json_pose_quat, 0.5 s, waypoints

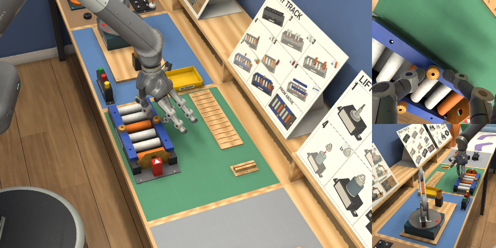R 606 39 79, 6 -5 -100, 80 -59 8, 32, tips 0 -29 176, 30 124 157, 0 26 178, -30 124 157. Base. Camera 610 -1245 1238, 5 73 -68, 100 -6 1
{"arm": {"position": [0.606, 0.039, 0.079], "rotation": [0.034, 0.892, 0.451, 0.017], "gripper": 0.032, "thumb": [0.000, -0.029, 0.176], "index": [0.030, 0.124, 0.157], "middle": [0.000, 0.026, 0.178], "ring": [-0.030, 0.124, 0.157]}, "base": [0.000, 0.000, 0.000]}

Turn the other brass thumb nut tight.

{"arm": {"position": [0.606, 0.040, 0.079], "rotation": [0.020, 0.547, 0.836, 0.030], "gripper": 0.031}}
